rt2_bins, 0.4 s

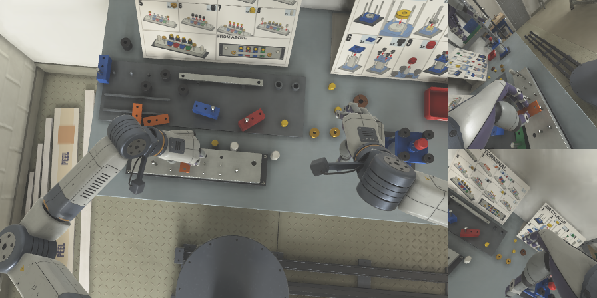R 498 -162 264, 0 0 -100, 100 1 0, 96, tips 15 -12 123, 21 106 124, 4 106 125, -13 107 122, -28 104 102. L 447 179 94, -1 0 -100, -6 100 0, 11, tips 15 -33 124, 23 -57 125, 6 -61 125, -10 -42 57, -22 -41 52. Camera 325 86 1078, 16 0 -99, 9 -100 1

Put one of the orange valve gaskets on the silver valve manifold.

0 128 128 128 128 128 128 0 128 128 128 128 128 128 128 128 128 128 128 128 128 128 128 127 126 121 128 128 128 255 128 128 128 128 128 128 128 128 128 128 128 128 128 128 128
